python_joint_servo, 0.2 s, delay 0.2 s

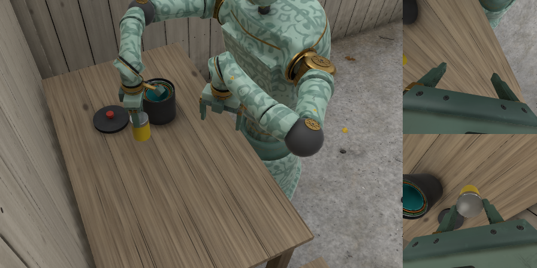R joints 112 11 -93 73 135 -111 133, 568 -29 168, 1 1 -100, 57 82 1, 58. L joints 116 44 -85 132 145 -115 161, 371 151 195, 1 0 -100, -56 83 0, 104. Torso joints 237. Base. Camera 866 805 1090, -35 -54 -76, -84 55 0
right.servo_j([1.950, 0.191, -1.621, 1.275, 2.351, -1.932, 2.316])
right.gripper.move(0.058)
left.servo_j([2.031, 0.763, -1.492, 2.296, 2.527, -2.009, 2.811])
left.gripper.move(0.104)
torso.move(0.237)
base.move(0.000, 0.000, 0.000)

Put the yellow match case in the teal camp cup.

right.servo_j([2.120, 0.395, -1.632, 1.576, 2.537, -1.994, 2.449])
right.gripper.move(0.049)
left.servo_j([2.032, 0.763, -1.492, 2.296, 2.527, -2.009, 2.812])
